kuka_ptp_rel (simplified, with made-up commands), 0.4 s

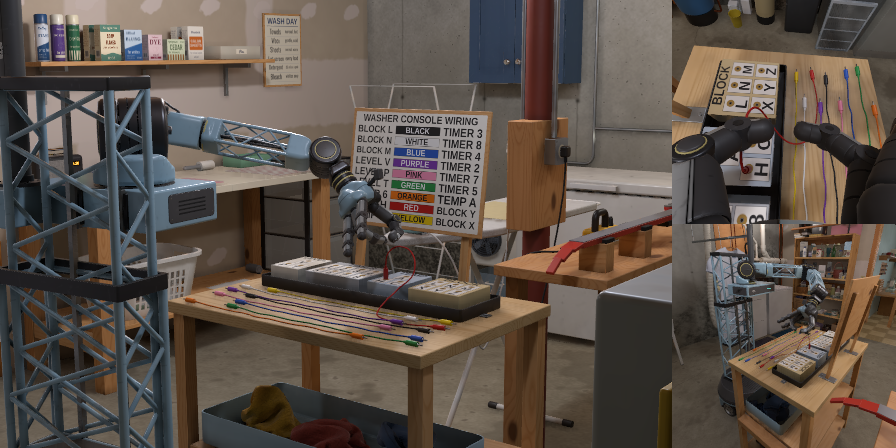R joints -46 90 -78 108 -123 -44 -37, 652 -257 169, -11 -72 -68, -99 13 2, 21, tips 0 -23 158, 30 125 157, 0 21 160, -30 124 157. Torso joints 674. Base. Camera -1436 -1426 607, 83 53 -16, 53 -85 -1

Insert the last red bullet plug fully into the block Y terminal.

PTP_REL {A1 9.27, A2 -7.69, A3 6.25, A4 5.53, A5 6.74, A6 8.86, A7 -16.11}
SET_torso({t1 3.2})
